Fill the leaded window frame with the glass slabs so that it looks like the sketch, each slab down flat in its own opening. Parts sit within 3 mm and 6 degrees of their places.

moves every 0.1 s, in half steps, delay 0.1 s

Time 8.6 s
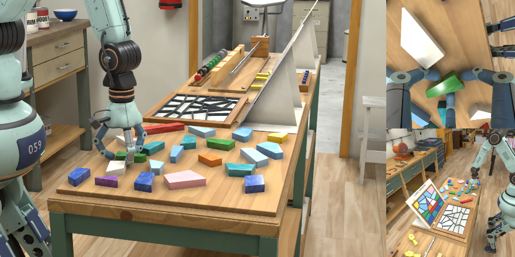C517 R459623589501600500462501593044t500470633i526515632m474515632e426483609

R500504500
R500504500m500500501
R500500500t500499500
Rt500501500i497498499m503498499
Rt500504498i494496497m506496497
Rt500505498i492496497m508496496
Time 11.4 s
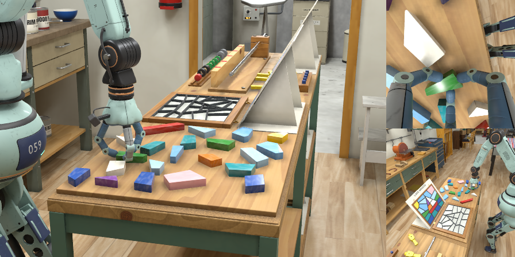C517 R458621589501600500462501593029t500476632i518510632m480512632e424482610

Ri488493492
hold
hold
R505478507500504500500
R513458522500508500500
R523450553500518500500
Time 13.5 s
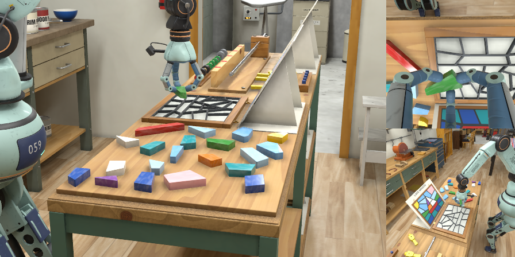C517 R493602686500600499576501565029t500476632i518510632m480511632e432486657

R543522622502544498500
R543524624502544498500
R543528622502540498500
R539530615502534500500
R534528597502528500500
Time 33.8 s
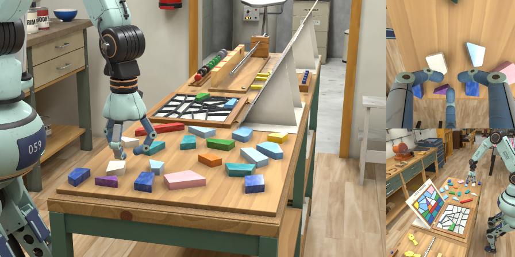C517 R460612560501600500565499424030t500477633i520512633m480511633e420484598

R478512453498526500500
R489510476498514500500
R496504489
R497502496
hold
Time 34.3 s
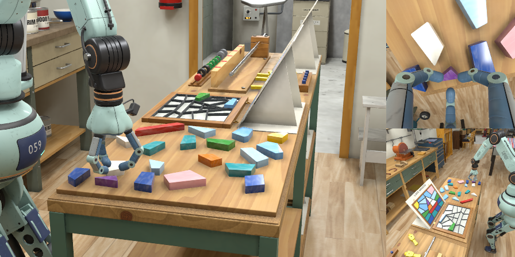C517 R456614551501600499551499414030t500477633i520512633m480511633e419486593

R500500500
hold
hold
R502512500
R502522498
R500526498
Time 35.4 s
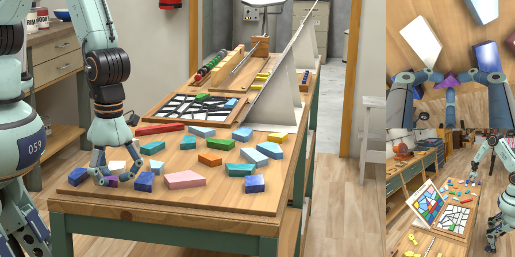C517 R456620550501600499551499414030t500477633i520512633m480511633e422490591

Rt500499500
hold
Rt500505500i496497500m504498500
hold
Rt500505500i495497500m504498500
Rt500504500i495497500m504498500
Rt500499500i499500500m501500500
Rt500502498i495497497m505497497
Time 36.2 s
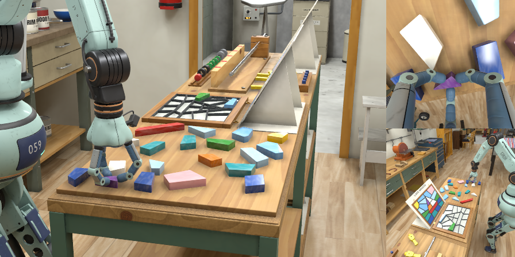C517 R456620550501600499551499414021t500482633i516509634m484509633e422490591

Rt500505496i491495493m509495494
Rm508495494
Ri492496495
hold
hold
R504478507
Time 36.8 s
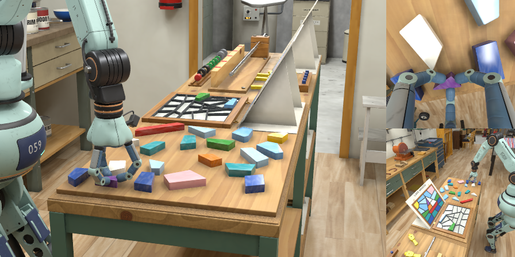C517 R456621550501600499551499414019t500482632i515508632m484509632e422490591

R508458521502496502500
R519448553500480502500t500506496i492495494
R529452586500464500500m509495494
R539462606500454500500
R541470616502446500500t500507495i491494493m510494493
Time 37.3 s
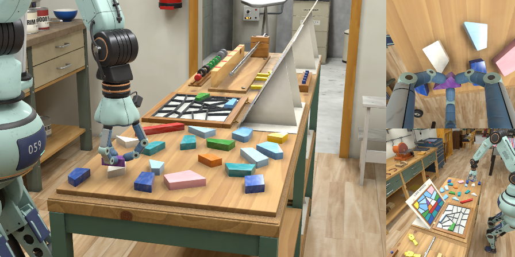C517 R461610565500600499566499425019t500482632i515508632m484509632e420480604

R542474618502442500500t500508495i489494493m511494493
R542474620502440500500
R545476622502436500500
R545478622502434502500i490494493
R544482620502432502500
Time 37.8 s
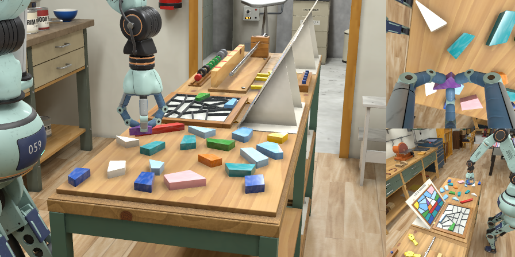C517 R473603597501600499596499473019t500482632i515508632m484509632e420475620

R544486620502432500500
R542492618502432500500
R544496618502432500500
R544502618502432500500
R544508618502432500500
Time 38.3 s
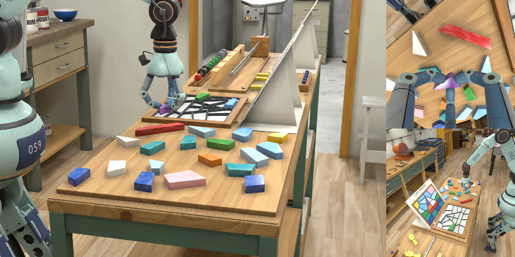C517 R484600630501600499593500536019t500482632i515508632m484509632e424477633

R544510620502432500500
R543512622502432500500
R542516620502432500500
R542518620502434500500
R545520622502438500500
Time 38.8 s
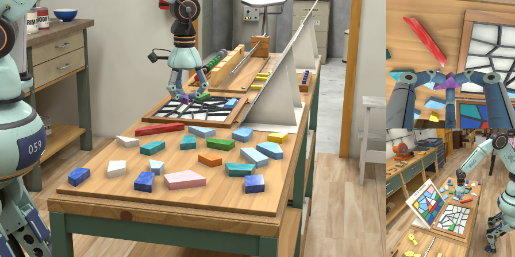C517 R496603663501600499553501585019t500482632i515508632m484509632e434485648

R545522622502440500500
R542524618502444500500
R541526612502448500500
R535526595502458498500
R527524572502470498500
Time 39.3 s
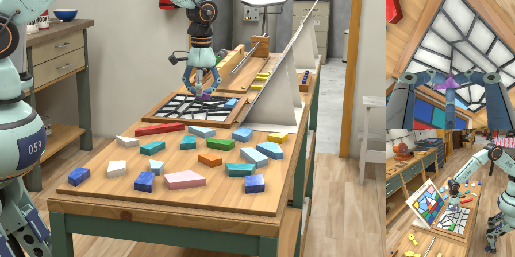C517 R507609695500600499502501600019t500482632i515508632m484509632e443501664

R518518547502482500500
R509514525
R506508509502498498500
R502504502
hold
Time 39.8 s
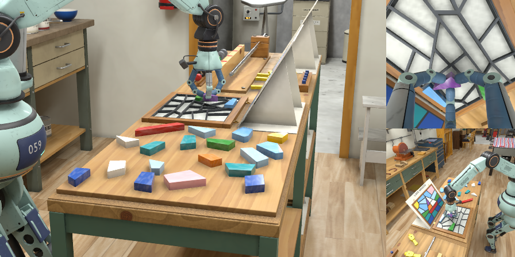C517 R511613704501600500490500600019t500482632i515508632m484509632e445507668

hold
R500500500
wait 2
R500502500i490493493m511493492
R500508500500498502500
R498512500500496502500
R498512500500496500500
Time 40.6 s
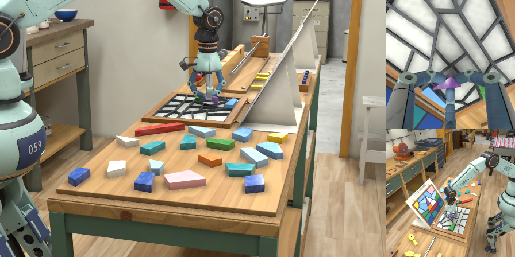C517 R511614704500600500489500599019t500482632i515508632m484508632e446508668

R500510500
R500510500500498500500
R500510500
R500510500
R500508500
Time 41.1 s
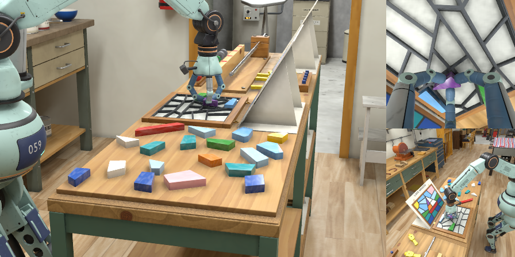C517 R511617704501600500487500599019t500482632i515508632m484508632e446509669

R500508500
R500510500
R500510500
hold
R500502500
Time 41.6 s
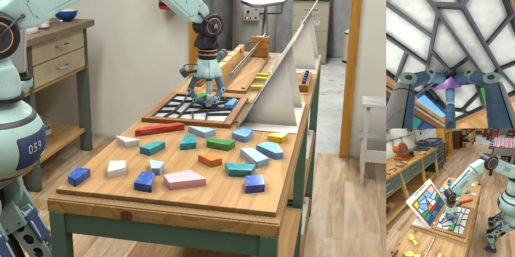C517 R511619704501600500488500599019t500481632i515508632m484508632e447510669

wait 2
R500500500t500505497i495497497m506496496
Rt500501500i499500500m501499500
Rt500498500i502501500m498501500
R500498500t500496500i503502500m497502500
R500492500
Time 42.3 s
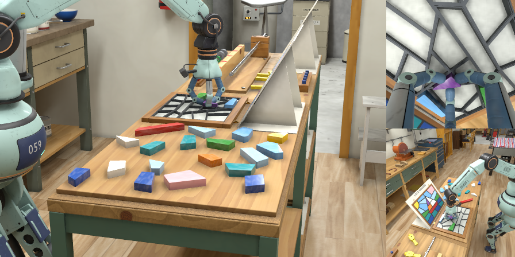C517 R511619704501600500487500599022t500480633i516508633m483509632e447510669

R500484500t500498500
R500478500i502501500
R500478500
R500484500i501501500
R500492500
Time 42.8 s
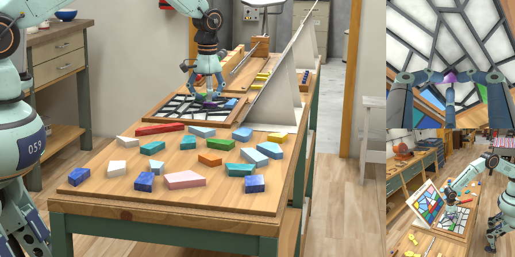C517 R511614704501600500487500599027t500477632i519510632m481510632e445507668

R502496500m500501500
hold
R500500500
hold
R500500498t500494500i505504500m494503500
R500496480500504500500t500493500i507504500m493504500
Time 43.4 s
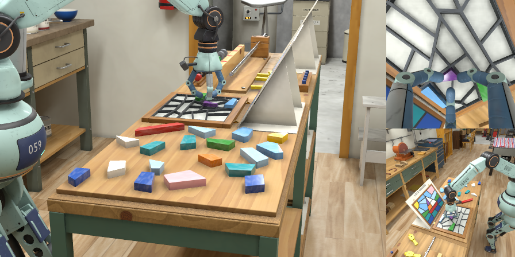C517 R511613704501600500487500599030t500476633i520511633m480512632e445507668

R501490453500510500500
R503484424500516500500
R505482401500520500500
R508480386500526498500
R511478380497530496500
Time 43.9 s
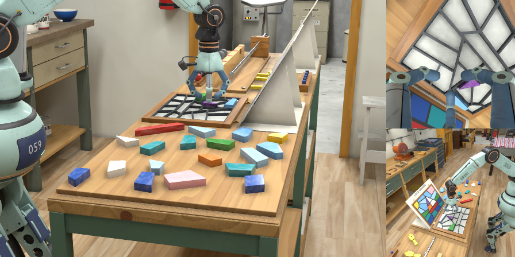C517 R512609682502600500504499600043t500470632i526515633m474515632e444499656

R516478376497532496500
R523482379497532496500
R532484382497534495500
R541486386497534495500
R551490386497534495500
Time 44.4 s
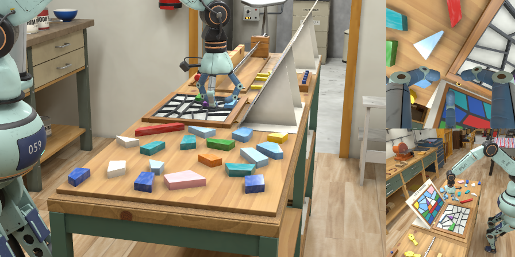C517 R519604649506600498535500594043t500470632i526515633m474515632e444495641

R563496394497534495500
R579502405499534494500
R591510423499532494500
R601520441499530494500
R603528465499526496500
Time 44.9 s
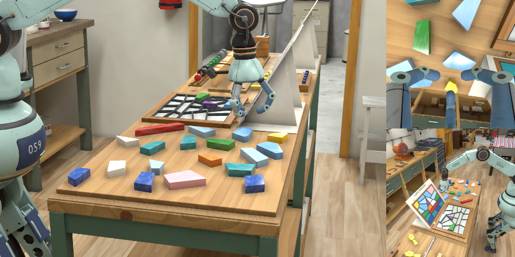C517 R541605625509600495562498579043t500470632i526515633m474515632e455513631

R586532491499520496500
R563534510499514496500
R538528517499508496500
R517522515500504498500
R508512509
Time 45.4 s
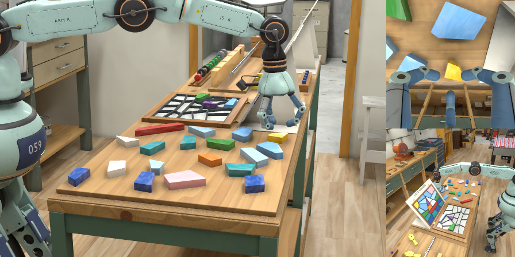C517 R556613626509599494571498571043t500470632i526515633m474515632e464541632

hold
R502502502
hold
hold
hold
R502510502502498500500
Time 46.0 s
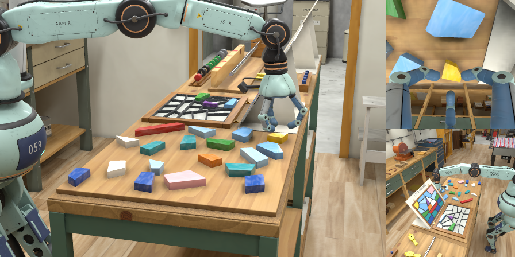C517 R557613626510599494571497571043t500470632i526515633m474515632e464543633

R502522502
R502530500500498500500
R500526500
R500518500
R500508500
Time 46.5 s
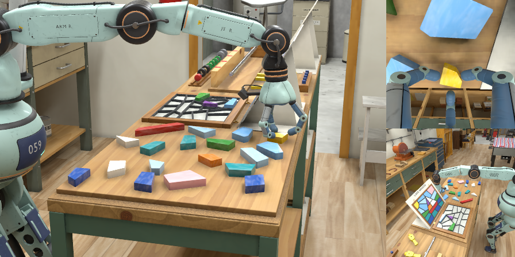C517 R557619627510599495570497572043t500470632i526515633m474515632e465547633

R500504500
hold
hold
Rt500502500i496498500m504498500
hold
Rt500505500i496498500m504498500
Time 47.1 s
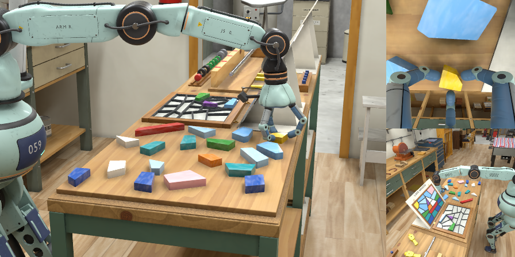C517 R557620627510599495570497572040t500471632i524514633m476514632e465547633

Rt500505500i496498500m504498500
Rt500499500i496498500m504498500
Rt500498500i500500499m504498500
Rt500503498i495497497m504497498
Rt500508496i490494494m509495494
hold
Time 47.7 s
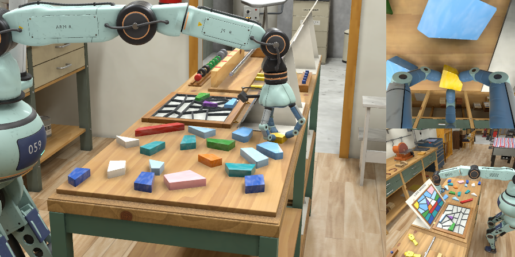C517 R557620627510599495570497572033t500474632i522512632m480511632e465547633

hold
hold
hold
R495478497
R487458494500498500500
R465448491498488500500t500507497i490494494m509496495
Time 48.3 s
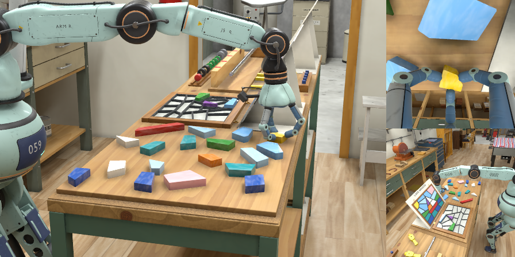C517 R556617626510599495570497572032t500474632i521512632m480511632e464540632

R441450489498476500500t500508496i488493493m510495494
R417452502498466502500t500509495i487493492m511494493
R398456520499458504500t500510495m512494493
R398460549499452506500i487492492
R411464575499448506500
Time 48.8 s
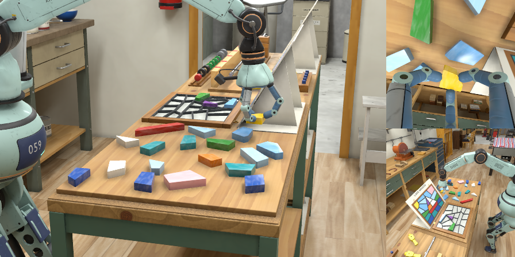C517 R536605628511599496546499589032t500474632i521512632m480511632e450503633

R436474596499446506500
R455482611501444506500
R473492620503444505500
R486500625503442505500
R499506627505440503500
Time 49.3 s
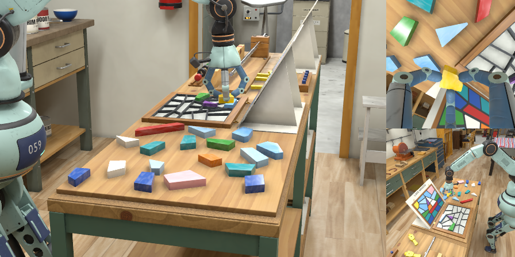C517 R522599656508600501496500600032t500474632i521512632m480511632e443495645

R506512625505442503500
R514514620504444501500
R517518619506444499500
R519520618506446499500
R523524618504448497500
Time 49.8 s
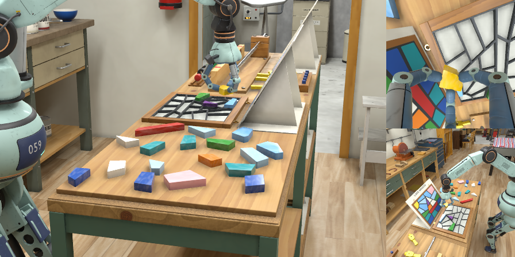C517 R525603690504600507444496583032t500474632i521512632m480511632e449508660

R525526615503452495500
R524526609503456495500
R523526593504464497500
R521526575502474498500
R514522550502484498500
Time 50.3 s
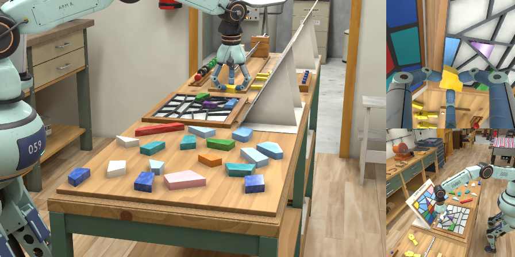C517 R531609719503599510416497553032t500474632i521512632m480511632e454534675

R508516529502492498500
R505508513i486492492m512495494
R503504505
hold
hold
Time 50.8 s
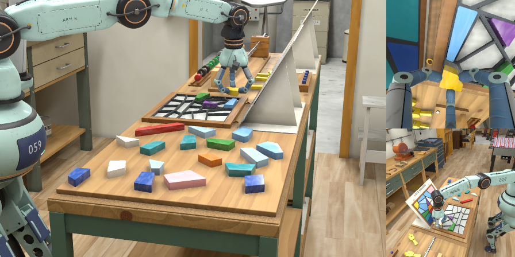C517 R533613725503599511413497549032t500475632i521512632m481511632e454543678

hold
hold
R500504500500500498500
R500510500
R500510500500500498500
R500512500
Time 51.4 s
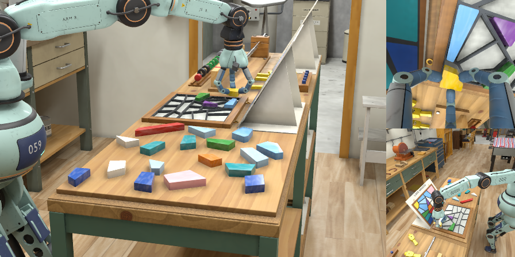C517 R533614725504599511413498549032t500475632i521512632m481512632e454542678

R500510500
R500512500
R500510500
R500510500
R500510500
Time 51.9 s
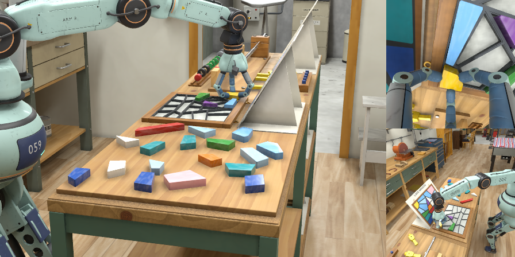C517 R533617725504599511413499549032t500475632i521512632m481512632e454543678

hold
R500502500
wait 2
Rt500506497i491495495m507497496
R500498500t500501499i498499499m501499499
Rt500498500i501501500m499501500
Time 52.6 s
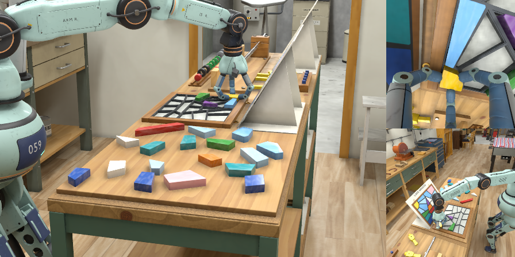C517 R533618725504599511413499549033t500474632i521513633m480512632e454544678

R500496500t500496500i503502500m497502500
R500490500
R500484500i502501500
R500480500m498501500
R500478500t500501500m498501500
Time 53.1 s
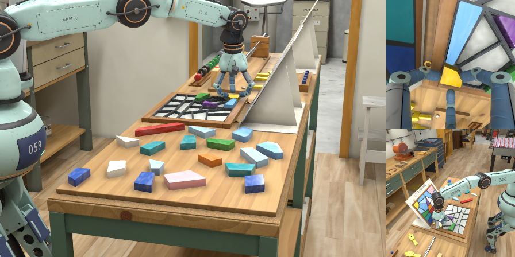C517 R533615725505599511413499549040t500471632i524514633m477513632e454542678

R500484500t500501500
R500492500
R500496500
hold
hold
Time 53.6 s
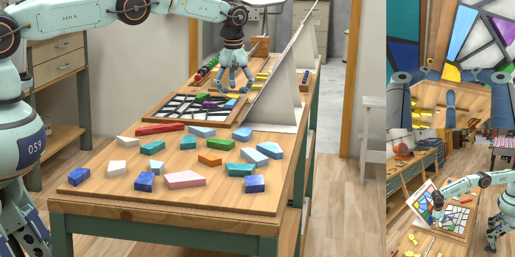C517 R533612725505599511413499549040t500472632i524515633m476514632e454541678

hold
R500496480500506500500t500495503i508504506m492504506
R499492455500512500500t500491506
R491484426500520502500t500492506m493504505
R485478405501528504500
R481474392499534504500t500498502
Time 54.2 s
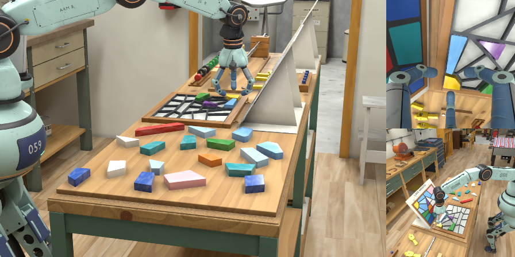C517 R531609710505599510421498561058t500463639i532518639m468518638e453523669

R476472389499538504500
R473472385499542506500
R473472383497542507500t500500499
R475474385495544507500
R477476384495546507500
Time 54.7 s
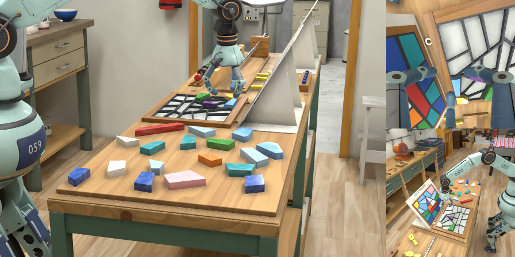C517 R524602679504600508451495587058t500463639i532518639m468519639e447502652

R483480383495546507500
R490484380495548505500
R503492379495548505500
R513500381495546505500
R528508384496544503500
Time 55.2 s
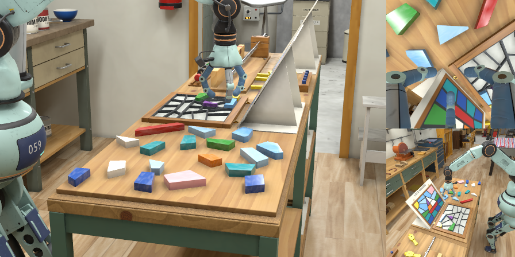C517 R523599646502600503493497600058t500463639i532518639m468519639e445497638

R541516386496546503500
R550524394496544503500
R559530399496542501500
R563532406496538501500
R561534417498534500500
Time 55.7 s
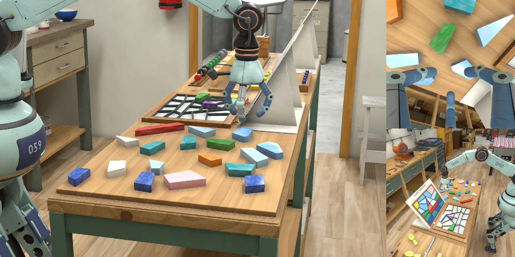C517 R537605617500600500534499594058t500463639i532518639m468519639e456515626

R554532434498526498500
R545528450498518498500
R530522467498512498500
R517516482500506498500
R509506492
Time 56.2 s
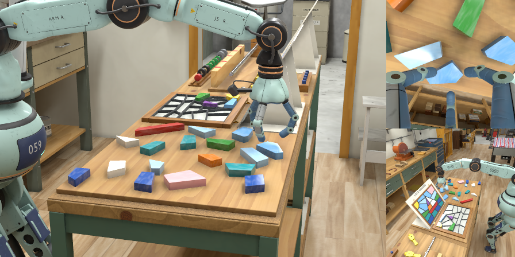C517 R547612605501600500548500588058t500463639i532518639m468519639e462537620

R505502497
R502502500
hold
hold
R500512502500502500500
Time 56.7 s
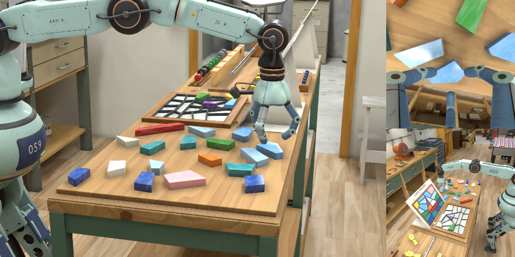C517 R548612605501600500548500588058t500463639i532518639m468519639e462539620

R500526502
R500532500
R500528498
R500520500
R500512500
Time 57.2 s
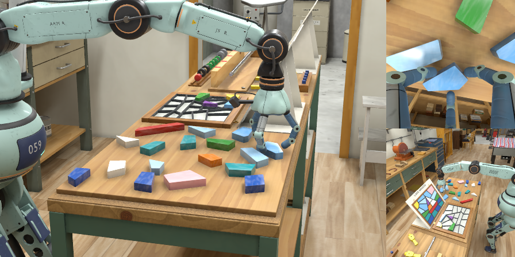C517 R548619605501600500549500587058t500463639i532518639m468519639e463542620

hold
hold
hold
Rt500504496i496498494m505497494
Rt500505494
Ri496498495
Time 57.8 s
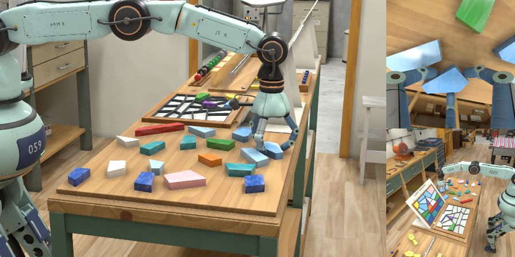C517 R548619605501600500549500587051t500466635i529517634m472517634e463543620

Rt500502498i500500501m500500499
Rt500504502i493496498m507496498
Rt500509501i486492494m514492494
Rt500514498i480489489m519489490
Rt500513495
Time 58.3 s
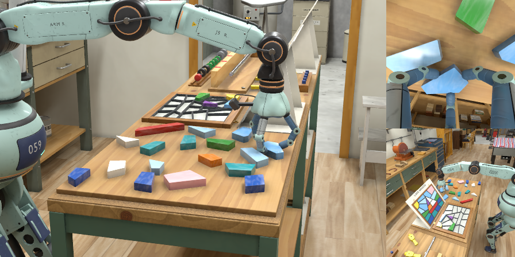C517 R548619605501600500549500587046t500468637i527515634m473515633e463543620

Rt500513495
hold
hold
R495478507m518490491
R487456519500496500500
R468442543500482500500
